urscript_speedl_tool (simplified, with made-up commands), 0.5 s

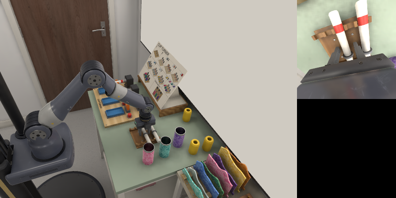R 20 951 810, 0 100 0, 93 0 37, 45. Base. Camera 977, 3 65 76, 100 -5 0

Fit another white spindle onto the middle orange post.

speedl(in_tool([0.000, 0.000, 0.003, 0.00, 0.00, 0.00]), a=5)
rq_move(244)
set_base([0.000, 0.000, 0.000])
